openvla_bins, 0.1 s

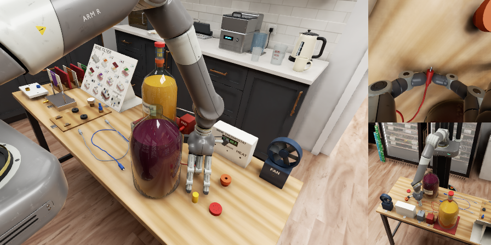R 47 179 823, -11 84 53, -2 53 -85, 9, tips 0 -18 158, 30 125 157, 0 14 160, -30 124 157. Base. Camera 610, 6 -83 -56

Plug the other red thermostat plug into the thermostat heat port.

134 127 130 127 132 123 7 128 129 127 128 125 130 128 126 127 128 126 130 128 128 128
